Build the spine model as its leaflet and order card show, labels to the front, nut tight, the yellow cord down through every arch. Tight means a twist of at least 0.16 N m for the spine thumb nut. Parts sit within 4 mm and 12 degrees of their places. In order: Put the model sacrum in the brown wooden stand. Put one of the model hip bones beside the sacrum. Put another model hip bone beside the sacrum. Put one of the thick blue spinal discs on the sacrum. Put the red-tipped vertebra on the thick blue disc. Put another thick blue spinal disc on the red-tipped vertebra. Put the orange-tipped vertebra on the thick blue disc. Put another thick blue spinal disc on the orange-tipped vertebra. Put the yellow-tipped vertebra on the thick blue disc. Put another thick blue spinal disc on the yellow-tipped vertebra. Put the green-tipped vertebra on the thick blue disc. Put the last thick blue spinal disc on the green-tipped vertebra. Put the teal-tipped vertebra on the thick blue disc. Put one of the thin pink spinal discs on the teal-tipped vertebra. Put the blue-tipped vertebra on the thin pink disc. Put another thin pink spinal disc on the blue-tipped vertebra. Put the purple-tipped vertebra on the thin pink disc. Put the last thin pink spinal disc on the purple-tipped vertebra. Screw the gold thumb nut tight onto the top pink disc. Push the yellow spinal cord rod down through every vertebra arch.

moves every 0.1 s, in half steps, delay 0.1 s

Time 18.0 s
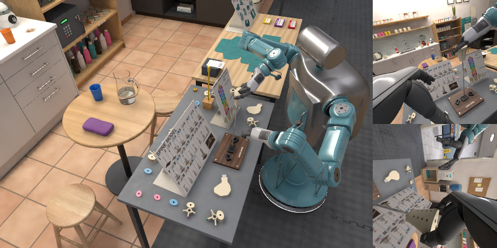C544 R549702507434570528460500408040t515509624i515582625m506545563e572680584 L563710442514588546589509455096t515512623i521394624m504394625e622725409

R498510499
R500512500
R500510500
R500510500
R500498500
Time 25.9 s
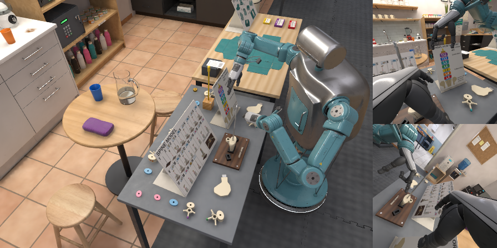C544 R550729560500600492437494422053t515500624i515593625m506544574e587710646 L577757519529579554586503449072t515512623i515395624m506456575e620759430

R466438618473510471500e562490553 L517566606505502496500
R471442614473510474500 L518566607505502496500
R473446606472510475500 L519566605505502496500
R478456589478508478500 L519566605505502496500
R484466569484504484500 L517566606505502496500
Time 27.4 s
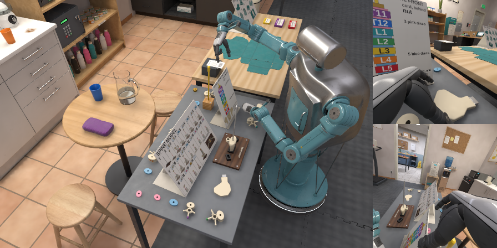C544 R542710595526588461428491432053t515500624i515593625m506544574e600709656 L590798583539571559584500445072t515512623i515395624m506456575e625778477

Le493496496
hold
L500500500
hold
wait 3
L506510510
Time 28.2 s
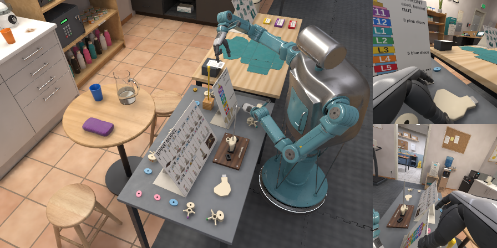C544 R542710595526588461428491432053t515500624i515593625m506544574e600709656 L590798583539571559584500445072t515512623i515395624m506456575e623777476

L512522520e497498510
L517530528e490494510
L517530528500502500500e487494511
L514524519e489494508
L509514509e492496502
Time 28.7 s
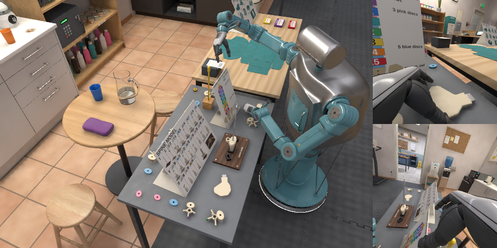C544 R542710595526588461428491432053t515500624i515593625m506544574e600709656 L593804589539571559583500445072t515512623i515395624m506456575e622777479

L503504504e496496500
Le498498499
hold
Lt500497501i500508502
Lt500492502i500514502
Lt500489501i500509501
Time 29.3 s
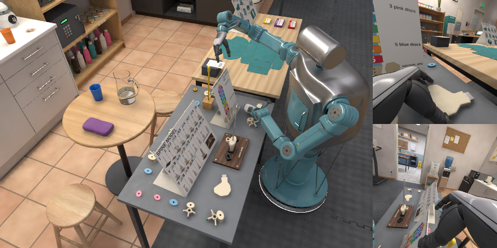C544 R542710595526588461428491432053t515500624i515593625m506544574e600709656 L594805589539571559583500445071t515512623i515396624m506456575e621776479

Lt500488500i500505500
Lt500499500i500501500
Lt500493502i500515501m500500498
Lt501480503i502527500m500500497
Lt501467501i502533498m500500497
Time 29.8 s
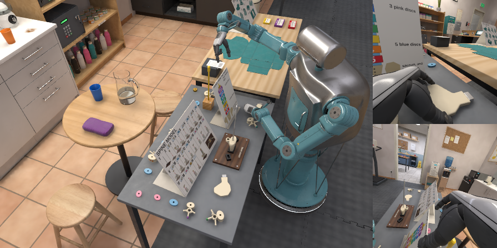C544 R542710595526588461428491432053t515500624i515593625m506544574e600709656 L594805589539571559583500445057t515504625i515408626m506456573e621776479

Lm500500497
Lt501466499i502532497m500500497
Lm500500497
Lm500500497
hold
Lt501467500m500500497
hold
Lm500500497
hold
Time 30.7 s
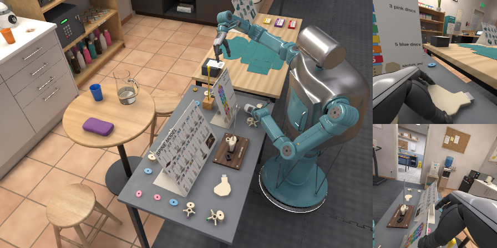C544 R542710595526588461428491432053t515500624i515593625m506544574e600709656 L594805589539571559583500445055t515503625i515409626m506456565e621776479

L500498500
L500486500t502467500m500499498e487494495
L500470500e474484490
L499458497499502502500e461474487
L495452493496506503500e451466486
L487456482489518508500e435452484
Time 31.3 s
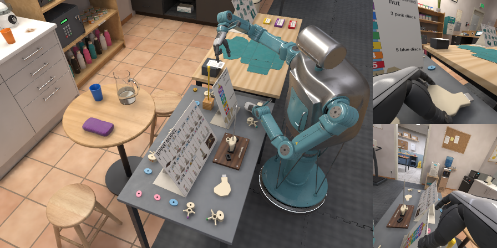C544 R542710595526588461428491432053t515500624i515593625m506544574e600709656 L594800589539571558583500444056t515503625i515409626m506455562e616773477

L481462469481530514500e425436483
L475464459476542523500
L473466450472550530500
L470468447474552534500
L471472445478552536500
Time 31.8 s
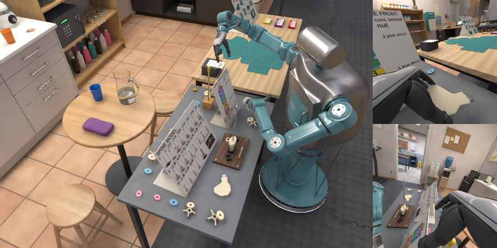C544 R542710595526588461428491432053t515500624i515593625m506544574e600709656 L589790579539586533563501423056t515503625i515409626m506455562e598756473

L472474443481552538500
L474474444483552539500
L475474442486552541500
L476474441493552542500
L476476441497552542500
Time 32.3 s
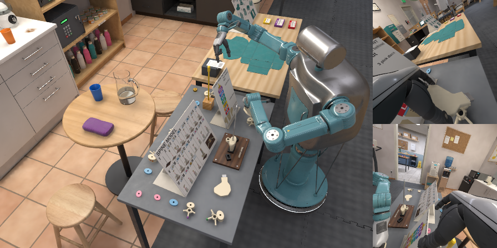C544 R542710595526588461428491432053t515500624i515593625m506544574e600709656 L581784563513599504520501402056t515503625i515409626m506455562e589739466

L474476440500552541500
L475476438504552541500
L476476436509552542500
L476478436512552541500
L474480435515552538500
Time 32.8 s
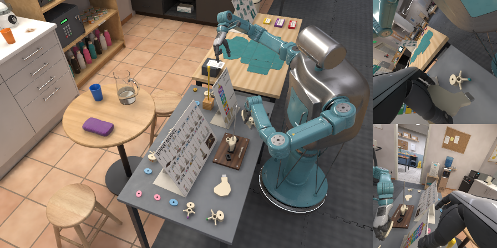C544 R542710595526588461428491432053t515500624i515593625m506544574e600709656 L572777545473596511468502405056t516503625i515409626m506455562e591732447

L473480434521550537500
L471482433523550536500
L472488439524548532500
L475496447522542526500
L480508459519532520500
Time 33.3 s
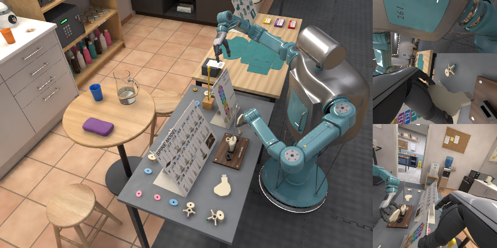C544 R542710595526588461428491432053t515500624i515593625m506544574e600709656 L565772531457580541432502426056t516503625i515409626m506455562e600735432

L484516471514522512500
L492516486508512507500
L497512496503506504500
L500506500499502502500
hold
